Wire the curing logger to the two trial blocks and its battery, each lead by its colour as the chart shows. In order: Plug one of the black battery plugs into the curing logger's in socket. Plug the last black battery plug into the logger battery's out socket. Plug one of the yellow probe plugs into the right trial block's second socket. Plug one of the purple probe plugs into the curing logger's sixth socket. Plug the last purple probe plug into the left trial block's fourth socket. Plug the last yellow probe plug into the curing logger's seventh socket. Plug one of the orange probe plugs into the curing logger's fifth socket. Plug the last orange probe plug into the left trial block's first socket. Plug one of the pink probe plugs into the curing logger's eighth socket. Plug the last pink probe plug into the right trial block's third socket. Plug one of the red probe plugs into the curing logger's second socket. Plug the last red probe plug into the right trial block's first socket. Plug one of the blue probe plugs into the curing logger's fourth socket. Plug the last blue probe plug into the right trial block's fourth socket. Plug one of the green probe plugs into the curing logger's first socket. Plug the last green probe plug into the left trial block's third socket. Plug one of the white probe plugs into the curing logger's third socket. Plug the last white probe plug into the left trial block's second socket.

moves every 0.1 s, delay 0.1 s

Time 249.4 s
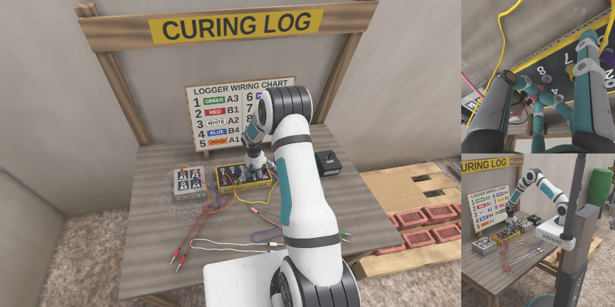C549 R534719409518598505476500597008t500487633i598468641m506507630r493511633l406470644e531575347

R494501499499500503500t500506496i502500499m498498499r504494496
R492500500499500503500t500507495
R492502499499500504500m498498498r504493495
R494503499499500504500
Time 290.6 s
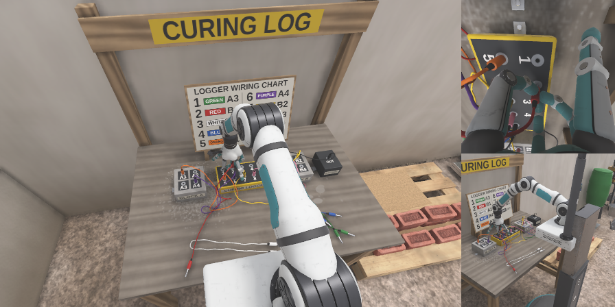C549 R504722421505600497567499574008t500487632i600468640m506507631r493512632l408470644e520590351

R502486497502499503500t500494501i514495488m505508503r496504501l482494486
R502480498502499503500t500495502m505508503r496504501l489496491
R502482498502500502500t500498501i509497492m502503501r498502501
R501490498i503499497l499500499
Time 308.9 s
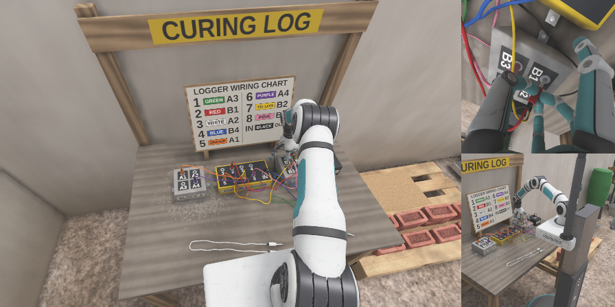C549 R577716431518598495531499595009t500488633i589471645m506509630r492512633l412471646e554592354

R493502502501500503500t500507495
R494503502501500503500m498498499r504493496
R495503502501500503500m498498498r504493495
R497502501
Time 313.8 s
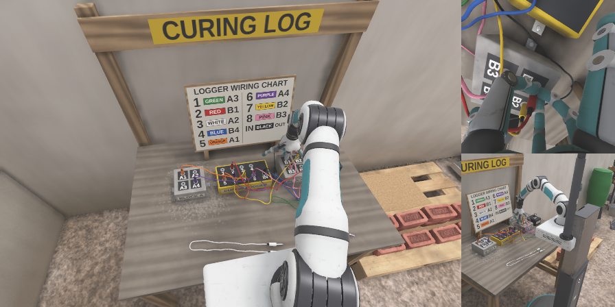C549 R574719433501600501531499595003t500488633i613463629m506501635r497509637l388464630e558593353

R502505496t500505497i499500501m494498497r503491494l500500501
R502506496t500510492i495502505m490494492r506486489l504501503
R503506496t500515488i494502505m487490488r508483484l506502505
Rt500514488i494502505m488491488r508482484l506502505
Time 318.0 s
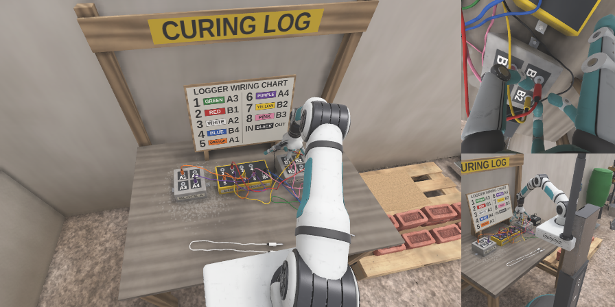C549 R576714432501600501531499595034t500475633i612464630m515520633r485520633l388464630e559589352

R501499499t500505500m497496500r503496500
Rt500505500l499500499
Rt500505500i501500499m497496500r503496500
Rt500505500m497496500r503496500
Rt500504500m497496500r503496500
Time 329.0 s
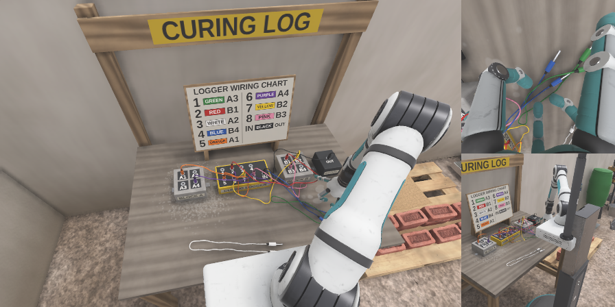C549 R614720370500600499422499438040t500472633i613463629m517523633r484522633l383462624e585568329

R497491502t500505500m497496500r503496500l504501504
R493482504t500505500m497496500
R491475505t500505500m497496500r503496500
R489473506t500502499m499498499r501498499l501499500
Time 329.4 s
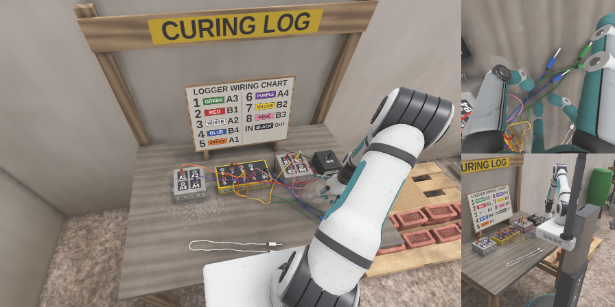C549 R613715371499600499422499438032t500477633i613463629m514519633r486519633l387464630e583566328

R490475506t500506496i498501502m496495496r504495496l502500501
R492479505t500500499i500500499m499499500r500499500l498499498
R495487503t500503498i499500501m498497498r502497498l498499498
Rt500498502i501499499m501501502r499501502l495498495
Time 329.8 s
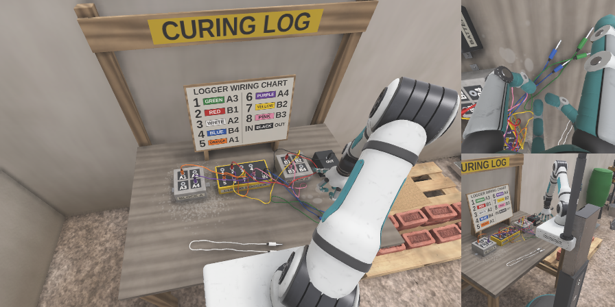C549 R609706373500600500421499439023t500481630i611464631m512516631r489516631l392465634e578559326

Rl496499496
hold
Rl498499498
hold
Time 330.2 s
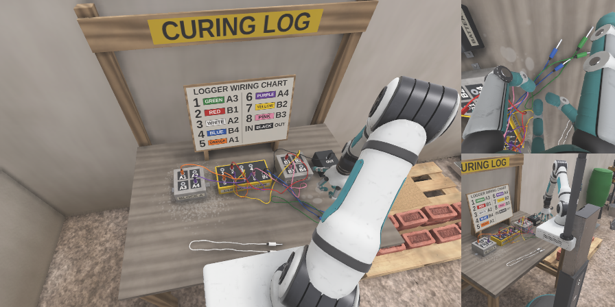C549 R609705374499600499421499439026t500479632i613463629m512517632r488517632l391465632e577558325

R497507495t500503500m498498500r502498500l496499497
R493523488500499500500t500501500m499499500r501499500
R489539481500498500500t500503498i499501501m498498498r502498498l498499498
R486548477500497500500t500502500i500501500m499498500r501498500l498499498
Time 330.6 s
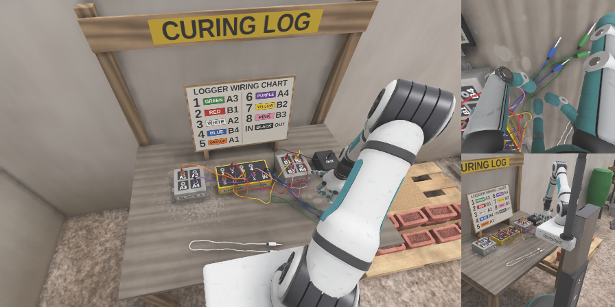C549 R607712371499600499422499438023t500481632i612463629m511516633r489516632l388464630e578560327

R486549477500497500500t500501500m499499500r501499500l500500499
R489544482501498500500t500502499i498501502m498498499r502498499l502501502
R492537487501498500500t500501501i501499499m500499501r500499501l500500499
R496531493t500501499i500499500m499499499r501499499l500500501
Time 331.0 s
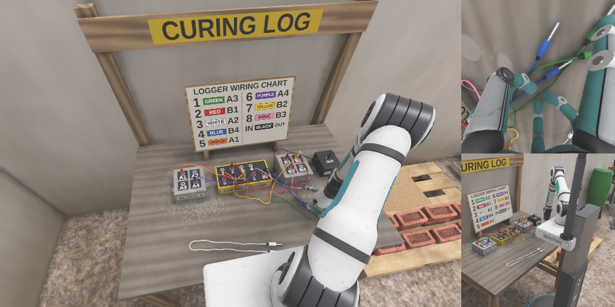C549 R602730363499600499424499435019t500482631i612464630m510514632r490514632l388464630e583572334

R498523497t500499501i501499498m500500501r500500501l499499499
R499514499t500500501
R499507499i501500499
R500504499i502500498
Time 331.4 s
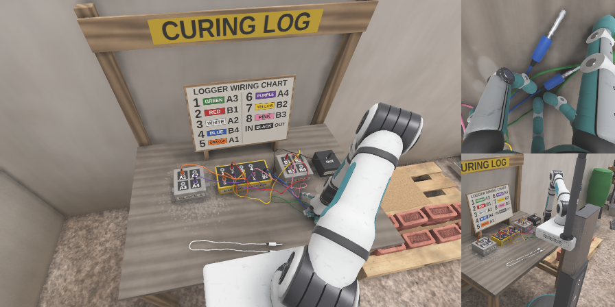C549 R601741361499600499425499434018t500483632i610464631m510514633r490514632l388463629e586581337

R500502499t500502500m498497500r502498500
Rt500505500m497496500r503496500
Rm497496500r503496500
Rt500505501m497496500r503496500
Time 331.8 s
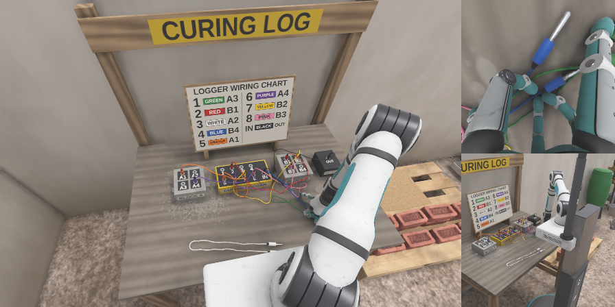C549 R601742362499600500425499434012t500486632i609465632m508511633r492511633l388463629e586582338

Rt500505501m497496500r503496500
Rt500505500m497496500r503496500
Rt500506499m499499499r504495500
Rt500501499r505494501
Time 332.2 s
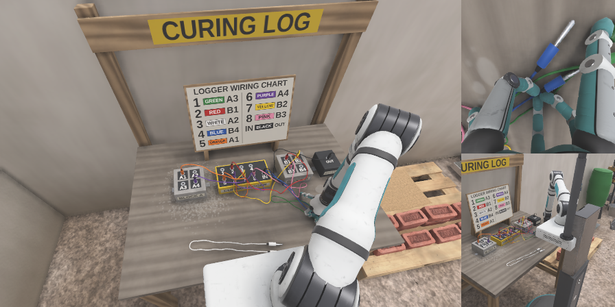C549 R601742362499600500425499434004t500491634i609465633m507508634r494508634l388463629e586582338

Rr505494500
Rt500503497m497497497r502498497
Rt500507495i502499498m495495496r503498495l503501503
Rt500510493i499500501m494494494r505496493l506502505
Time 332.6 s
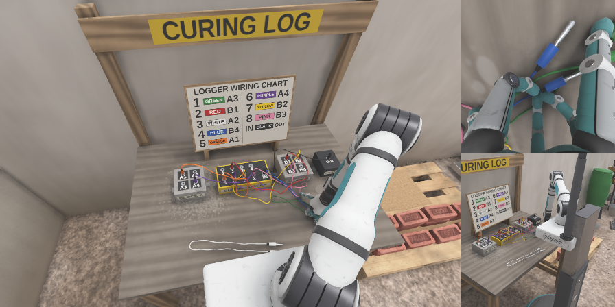C549 R601742362499600500425499434003t500491634i609465633m507508633r495505634l388463629e586582338

Ri495501504m495494495l506502505
Ri494502505l506502505
Ri493502505l506502505
R499500498500500500500i493502505l506502505
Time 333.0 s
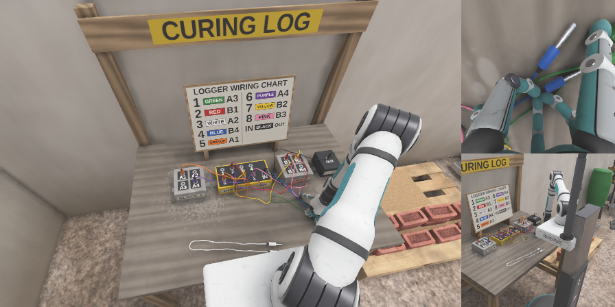C549 R601742362499600500425499434001t500492633i608465634m506507633r495506633l393465634e586582338

Ri493502505l506502505
Rl506502505
hold
R498494500i494502505
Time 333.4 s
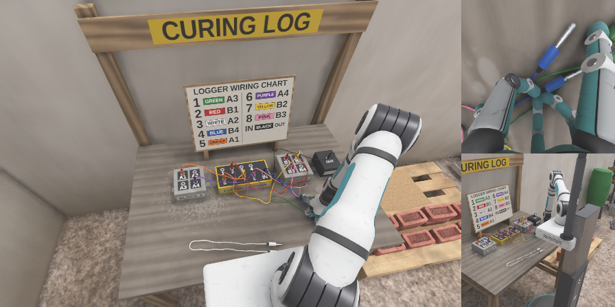C549 R601742362500600500425500434001t500492633i605466636m506507633r495506633l395465636e586582338

R496485501499501501500
R487481500500509500500t500507495i494502504m496495496r505495495
R477481497500520500500t500505496i498501502m497497497r503496496
R469487495500528500500t500504497m497497498r503497497
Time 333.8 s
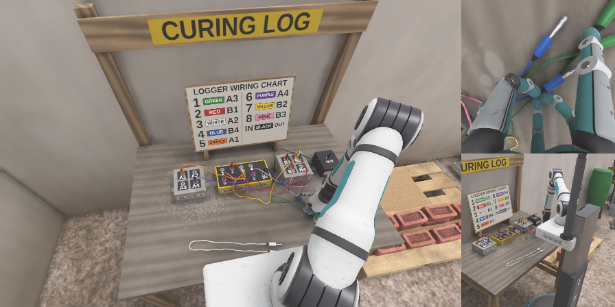C549 R597736362500600500418500442001t500493633i598468641m506507633r495506633l400467640e583577337

R466495493500533500500t500505496i499500500m497496497r504496496
R470505492500531500500t500506496i499500500
R478512494500525500500t500507495i499500501m496495496r504495495
R487517496500515501500i496501502r505494495
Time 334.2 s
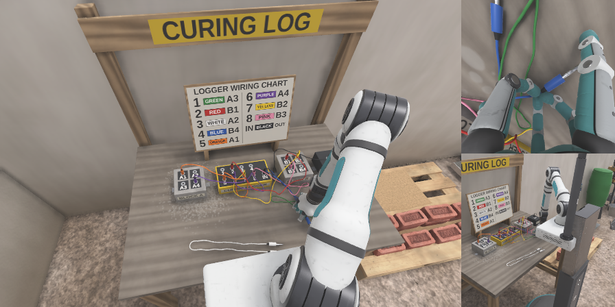C549 R586735360500600500402500479001t500492633i597468641m506507633r495506633l400467640e575573339

R495517498500506501500t500507494m496494495
R500511499t500503496i500500499m498497497r503497496l498500498
R500504499t500494498i507498495m503504499r497505498l493498495
R500503499501500500500t500486499i509497494m507510500r493511499l490497492
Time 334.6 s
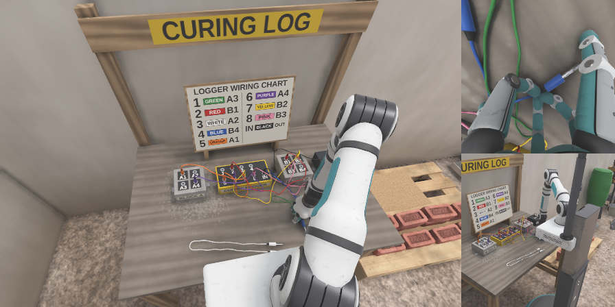C549 R582741359500600499400500493001t500492633i598468641m506507632r495506633l398467639e575578342

Rt500485500i513496490m507511500r492512500
Rt500490501i511496491m505508501r494509501l493498493
Ri509497492r497504501l496499496
Ri503499497
